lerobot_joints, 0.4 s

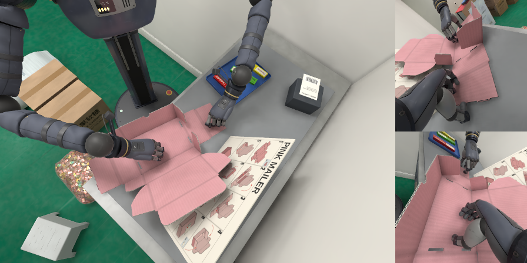R joints 42 39 -60 98 72 -58 -30, 487 -90 875, 1 0 -100, 27 96 0, 51, tips 15 15 124, 21 81 125, 4 81 125, -12 83 121, -27 85 109. L joints 44 62 -73 103 84 -29 -43, 482 212 858, 21 -4 -98, -36 92 -12, 29, tips 15 -16 107, 16 -77 108, 6 -44 75, -10 -40 66, -22 -39 60. Torso joints 768. Camera 716 -47 1617, -28 21 -94, 44 90 7
{"right_j1.pos": 42.0, "right_j2.pos": 38.8, "right_j3.pos": -59.7, "right_j4.pos": 97.8, "right_j5.pos": 71.9, "right_j6.pos": -57.6, "right_j7.pos": -30.5, "right_grip.pos": 53, "right_thumb_x.pos": 15.0, "right_thumb_y.pos": 15.4, "right_thumb_z.pos": 123.8, "right_index_x.pos": 21.0, "right_index_y.pos": 81.4, "right_index_z.pos": 124.9, "right_middle_x.pos": 4.0, "right_middle_y.pos": 80.9, "right_middle_z.pos": 124.8, "right_ring_x.pos": -12.3, "right_ring_y.pos": 83.1, "right_ring_z.pos": 121.4, "right_little_x.pos": -27.1, "right_little_y.pos": 85.0, "right_little_z.pos": 109.0, "left_j1.pos": 43.5, "left_j2.pos": 61.7, "left_j3.pos": -73.2, "left_j4.pos": 103.4, "left_j5.pos": 83.6, "left_j6.pos": -28.7, "left_j7.pos": -42.6, "left_grip.pos": 31, "left_thumb_x.pos": 14.9, "left_thumb_y.pos": -15.8, "left_thumb_z.pos": 107.1, "left_index_x.pos": 16.1, "left_index_y.pos": -76.8, "left_index_z.pos": 108.0, "left_middle_x.pos": 6.2, "left_middle_y.pos": -43.7, "left_middle_z.pos": 74.5, "left_ring_x.pos": -9.8, "left_ring_y.pos": -40.2, "left_ring_z.pos": 65.8, "left_little_x.pos": -21.5, "left_little_y.pos": -39.1, "left_little_z.pos": 59.5, "t1.pos": 767.9}

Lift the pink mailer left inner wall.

{"right_j1.pos": 41.0, "right_j2.pos": 38.9, "right_j3.pos": -59.9, "right_j4.pos": 96.7, "right_j5.pos": 72.4, "right_j6.pos": -56.6, "right_j7.pos": -32.0, "right_grip.pos": 56, "right_thumb_x.pos": 14.6, "right_thumb_y.pos": 12.3, "right_thumb_z.pos": 124.4, "right_index_x.pos": 21.4, "right_index_y.pos": 80.9, "right_index_z.pos": 125.2, "right_middle_x.pos": 4.1, "right_middle_y.pos": 81.5, "right_middle_z.pos": 124.7, "right_ring_x.pos": -12.3, "right_ring_y.pos": 82.9, "right_ring_z.pos": 121.4, "right_little_x.pos": -27.1, "right_little_y.pos": 85.2, "right_little_z.pos": 108.9, "left_j1.pos": 37.9, "left_j2.pos": 63.8, "left_j3.pos": -67.2, "left_j4.pos": 102.6, "left_j5.pos": 105.4, "left_j6.pos": -24.7, "left_j7.pos": -63.4, "left_grip.pos": 30, "left_thumb_x.pos": 17.0, "left_thumb_y.pos": -16.7, "left_thumb_z.pos": 106.3, "left_index_x.pos": 16.1, "left_index_y.pos": -77.0, "left_index_z.pos": 108.0, "left_middle_x.pos": 6.2, "left_middle_y.pos": -43.6, "left_middle_z.pos": 74.9, "left_ring_x.pos": -9.8, "left_ring_y.pos": -40.2, "left_ring_z.pos": 65.7, "left_little_x.pos": -21.0, "left_little_y.pos": -39.1, "left_little_z.pos": 59.8, "t1.pos": 767.1}
